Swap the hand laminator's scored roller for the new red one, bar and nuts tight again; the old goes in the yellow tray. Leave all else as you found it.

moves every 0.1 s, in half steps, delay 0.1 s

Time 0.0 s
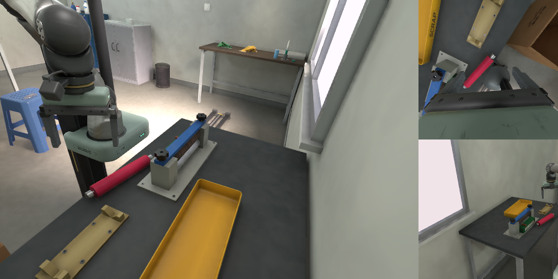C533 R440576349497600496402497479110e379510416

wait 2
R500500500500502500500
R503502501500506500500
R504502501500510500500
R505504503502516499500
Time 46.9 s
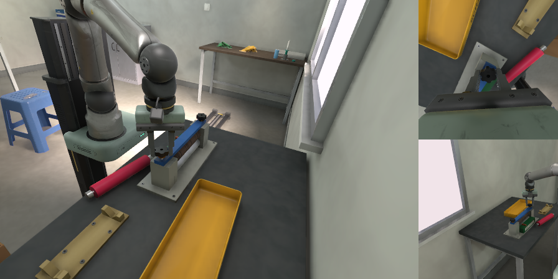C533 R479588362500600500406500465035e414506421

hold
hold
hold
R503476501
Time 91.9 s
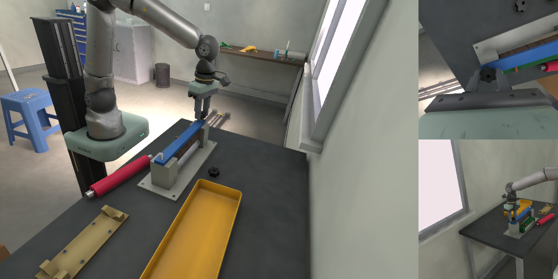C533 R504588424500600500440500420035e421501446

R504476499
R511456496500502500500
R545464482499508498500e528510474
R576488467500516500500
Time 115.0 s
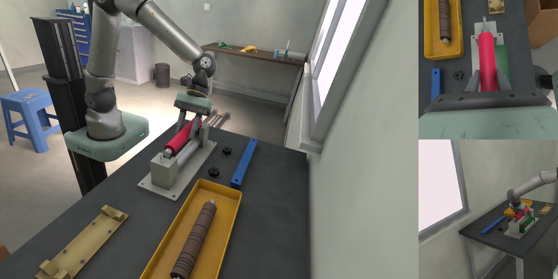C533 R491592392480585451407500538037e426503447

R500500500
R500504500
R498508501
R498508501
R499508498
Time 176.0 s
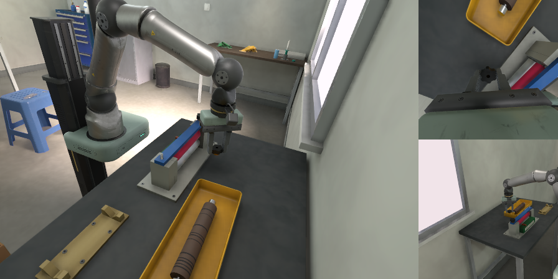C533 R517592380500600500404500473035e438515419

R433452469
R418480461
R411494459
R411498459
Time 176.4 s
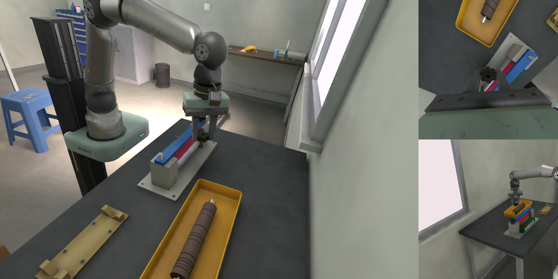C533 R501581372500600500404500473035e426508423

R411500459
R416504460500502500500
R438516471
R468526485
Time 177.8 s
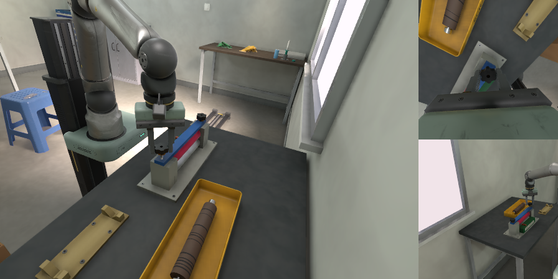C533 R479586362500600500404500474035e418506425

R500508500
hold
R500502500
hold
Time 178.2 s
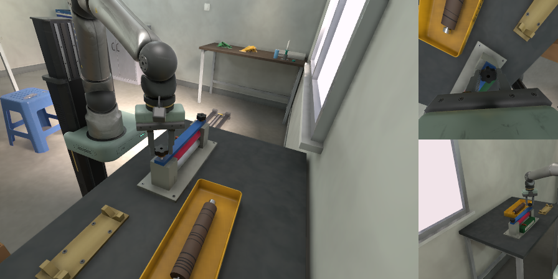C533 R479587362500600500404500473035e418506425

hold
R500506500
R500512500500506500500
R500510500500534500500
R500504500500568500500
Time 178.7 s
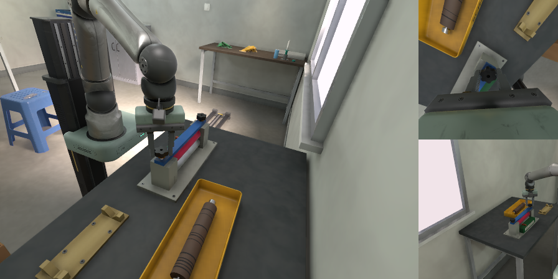C533 R479589362500600500403500475035e418506424

R500502500500592500500
R498502501500604500500
R498502501500608500500
R498502501500610500500
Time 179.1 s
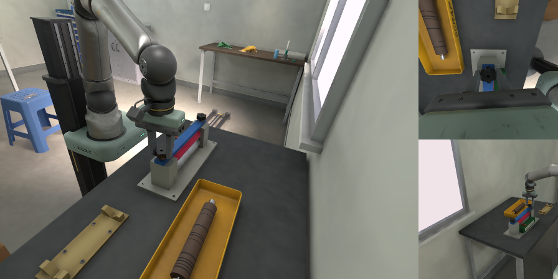C533 R479589362500600500412500548035e420505426

R498502501500610500500
R498502501500610500500
R499502503500610500500
R499502503500608500500
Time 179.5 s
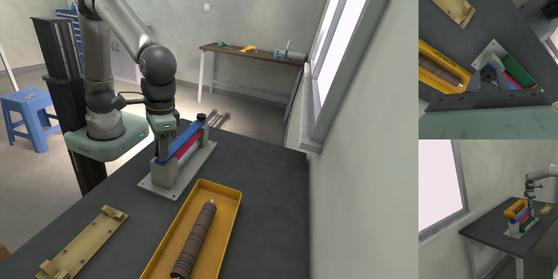C533 R479589362500600500477500597035e422505428

R501502502500610500500
R501502502500610500500
R501502502500610500500
R501502502500610500500
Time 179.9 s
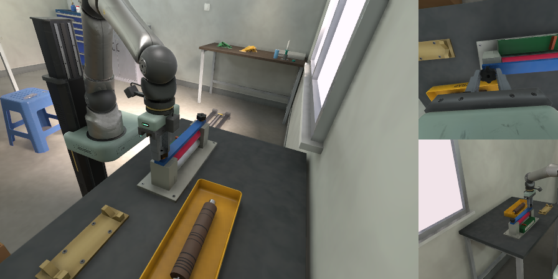C533 R479589363500600500557500582035e424505430

R501502502500608500500
R501502502500608500500
R501502502500610500500
R501502502500610500500
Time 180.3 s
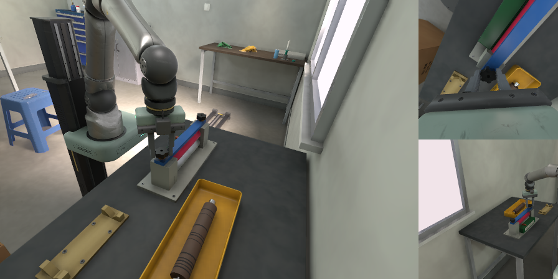C533 R479589363500600500599500513035e426505432

R502502499500608500500
R502502499500610500500
R502502499500610500500
R502502499500610500500
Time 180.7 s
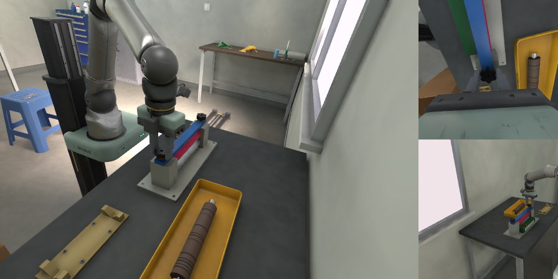C533 R479589363500600500576500435035e429506433

R502502499499610498500
R500502500500606500500
R500502500500598500500
R500502500500582500500
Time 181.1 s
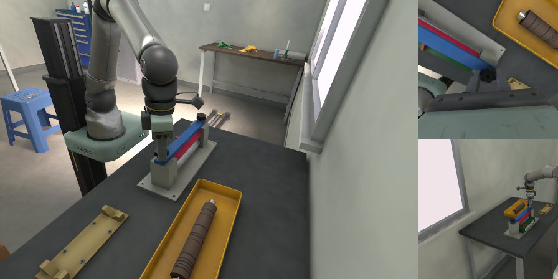C533 R479589363500600500514500401035e430506434

R500502500500548500500
hold
R500502500500502500500
hold
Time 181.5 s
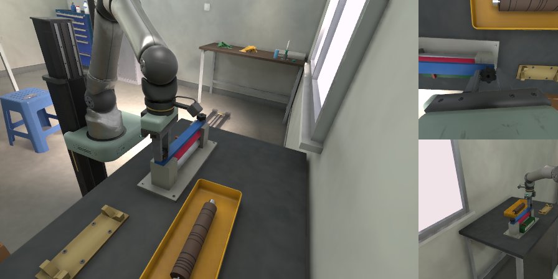C533 R479589362500600500475500403035e432506435

R500502500500500500512
hold
hold
hold
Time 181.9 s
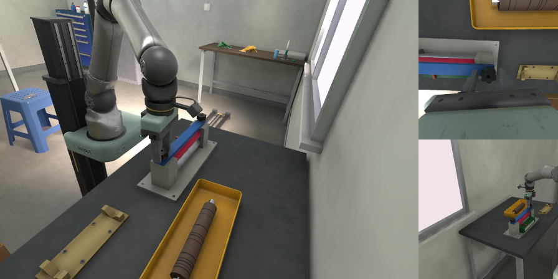C533 R479590363500600500474500403047e432506435

R500500500500492500500
R500500500500464500500
R500500500500432500500
R500500500500410500500
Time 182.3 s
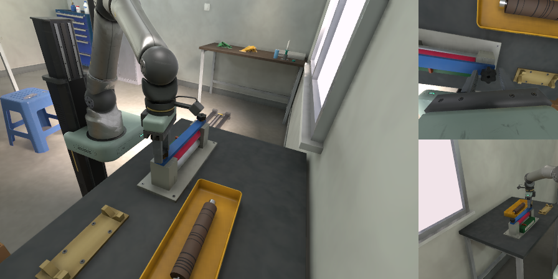C533 R479590363500600500493500400047e431506435

R500500500500396500500
R500498500500392500500
R498498501500392500500
R498500501500390500500
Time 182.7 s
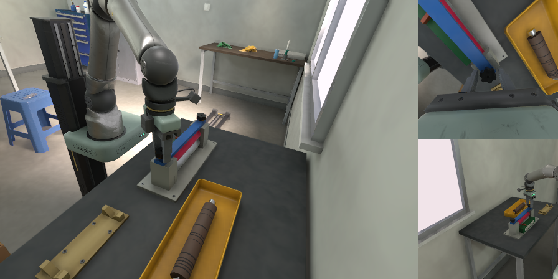C533 R479589363500600500573500432047e428506433

R499500498500390500500
R500500500500392500500
R500500500500392500500
R500500500500390500500
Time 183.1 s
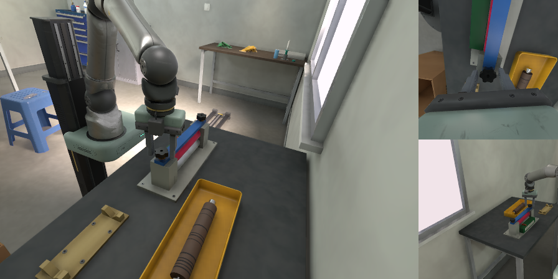C533 R479589363500600500600500509047e426506431

R500500500500390500500
R498498501500392500500
R500500500500390500500
R500500500500390500500
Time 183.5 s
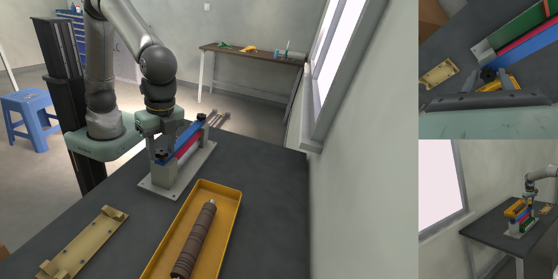C533 R479589363500600500560500580047e424505430

R500500500500392500500
R500500500500390500500
R500500500500390500500
R500500500500392500500
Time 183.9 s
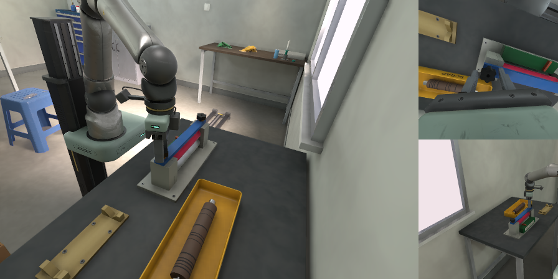C533 R479589363500600500480500598047e422505428

R500500500498392501500
R500500500498390501500
R500500500500390500500
R499500498500390500500
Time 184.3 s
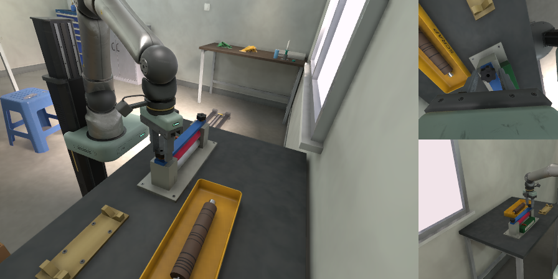C533 R479589363500600500420500560047e421505427

R500500500500392500500
R500500500500402500500
R500502500500418500500
R500500500500452500500
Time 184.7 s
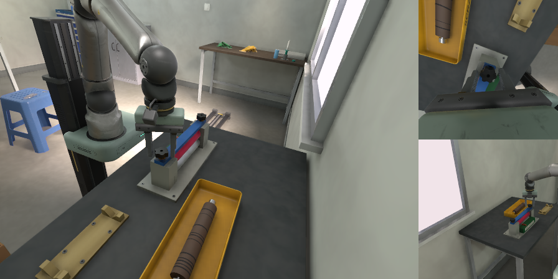C533 R479589363500600500402500480047e419506425

hold
hold
R500500500500500500460
R500500500500500500460
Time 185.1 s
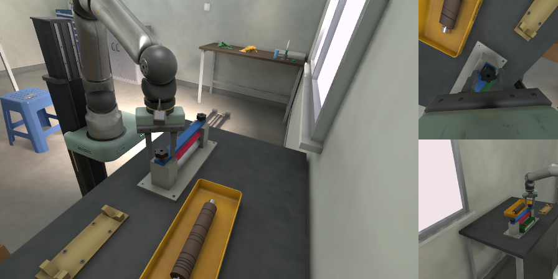C533 R479589362500600500404500473047e419506425

R500500500500500500461
hold
R500500500500506500500
R500500500500536500500
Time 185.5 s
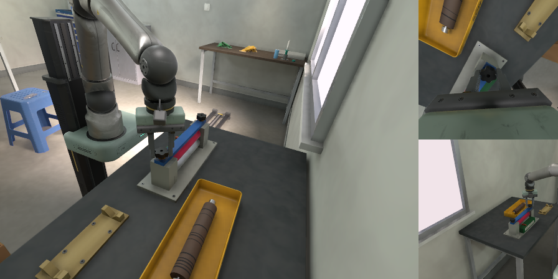C533 R479589362500600500403500475035e419506425

R500500500500568500500
R500500500500592500500
R500500500500604500500
R500500500500608500500
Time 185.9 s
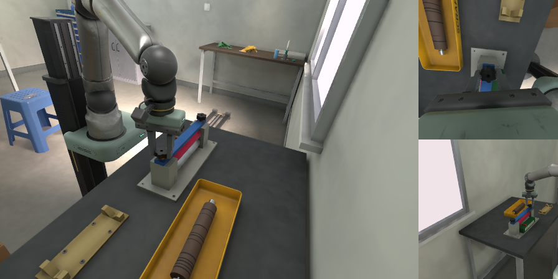C533 R479589362500600500408500538035e420506427

R500500500500608500500
R500500500500610500500
R500500500500610500500
R500500500500610500500
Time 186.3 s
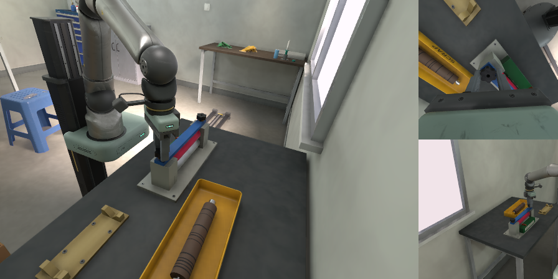C533 R479589363500600500467500594035e422505428

R500500500500610500500
R500500500500608500500
R500500500500610500500
R500500500500610500500
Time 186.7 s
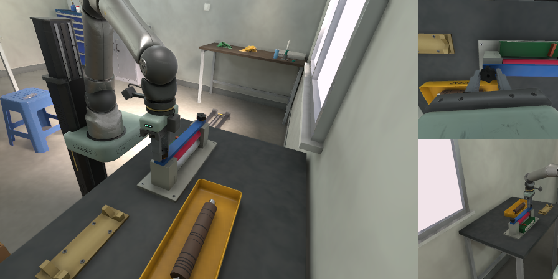C533 R479589363500600500548500588035e424506430

R500500500500610500500
R500500500500610500500
R500500500500608500500
R500500500500608500500
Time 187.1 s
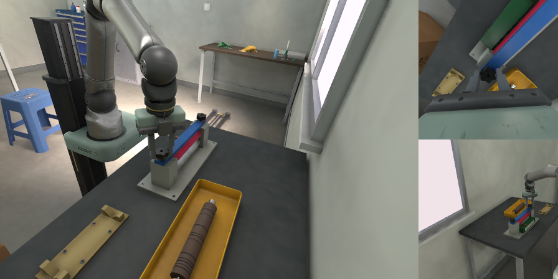C533 R479589363500600500597500524035e426506431

R500500500500610500500
R500500500500610500500
R500500500500610500500e503500503
R500500500500608500500
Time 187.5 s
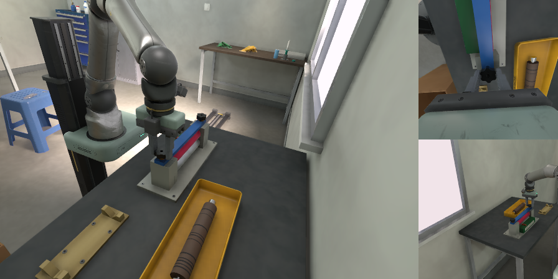C533 R479589363500600500588500452035e428506433

R500500500500610500500
R500500500500610500500
R500500500500608500500
R500500500500598500500
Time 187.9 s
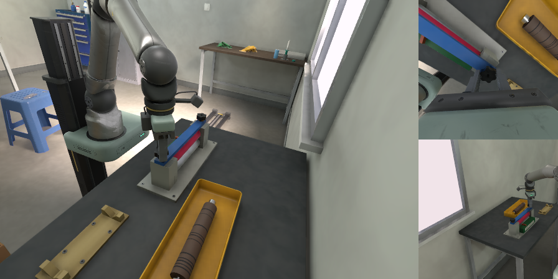C533 R479589363500600500514500401035e430506434

R500500500500582500500
R500500500500548500500
hold
R500500500500502500500
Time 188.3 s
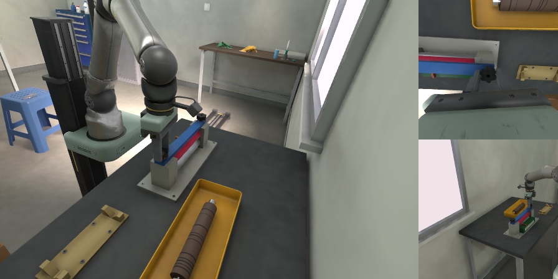C533 R479589363500600500475500403035e431506435

hold
R500500500500500500512
hold
hold
hold
